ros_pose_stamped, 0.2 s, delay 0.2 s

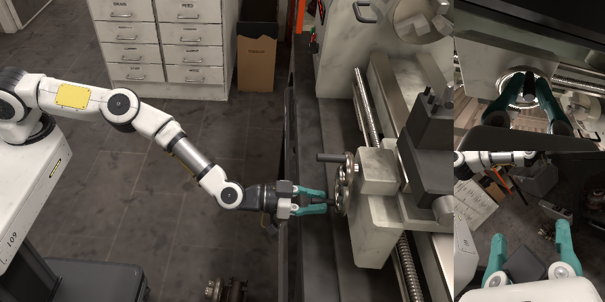R 309 -323 999, 48 78 -39, 80 -58 -17, 72. L 785 34 941, 100 0 0, 0 100 1, 15. Camera 655 -459 1571, -10 71 -70, 99 11 -3
right_pose: {position: {x: 0.3095, y: -0.3231, z: 0.9990}, orientation: {x: -0.762, y: -0.338, z: -0.456, w: 0.312}}
right_gripper: {position: 0.0720}
left_pose: {position: {x: 0.7852, y: 0.0341, z: 0.9414}, orientation: {x: 0.003, y: 0.705, z: 0.002, w: 0.709}}
left_gripper: {position: 0.0146}

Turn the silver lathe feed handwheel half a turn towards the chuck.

right_pose: {position: {x: 0.3098, y: -0.3231, z: 0.9989}, orientation: {x: -0.762, y: -0.338, z: -0.456, w: 0.311}}
left_pose: {position: {x: 0.7856, y: 0.0354, z: 0.9416}, orientation: {x: 0.001, y: 0.705, z: 0.001, w: 0.709}}
left_gripper: {position: 0.0327}
